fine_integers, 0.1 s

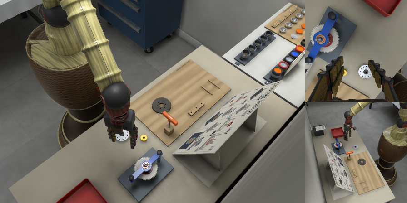R 563 -218 145, 1 -1 -100, -89 -46 0, 62. Base. Camera 908 -507 1039, -34 45 -83, 79 61 1
56300,-21784,14486,26814,-16325,124,6166,0,0,0

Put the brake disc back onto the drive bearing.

52132,-18555,13468,28535,-13071,-30,7806,2,-6,0
